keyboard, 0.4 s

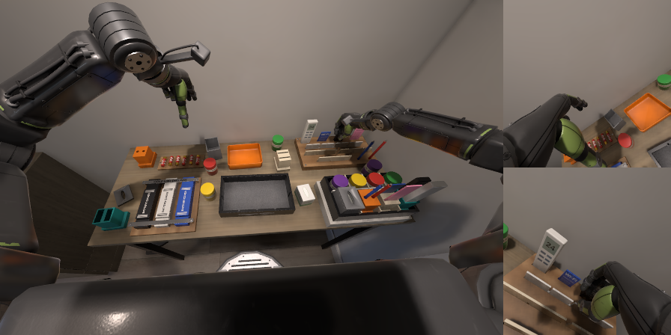R 372 510 514, -1 100 7, -7 -7 99, 14, tips 15 33 124, 24 61 125, 7 61 126, -10 40 66, -21 39 60. L -176 295 397, 0 100 0, 6 0 -100, 96, tips 15 12 123, 23 -106 124, 6 -106 125, -10 -40 67, -21 -39 59. Base. Head -3 56. Camera 622, 0 83 56, 100 0 0

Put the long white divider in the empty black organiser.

R> f45
